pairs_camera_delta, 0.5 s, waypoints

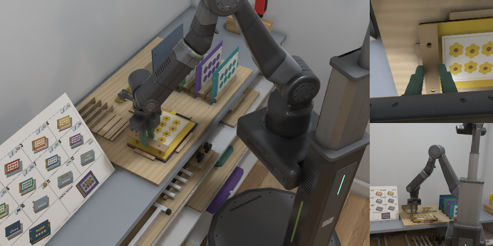R -121 50 1513, 1 72 69, 51 -60 61, 27. Base. Camera 1961, -1 -72 -69

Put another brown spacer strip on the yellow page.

position x=+0 y=+6 z=+6 grip=-27 | base forward=+0 left=+0 turn_left=+0.0
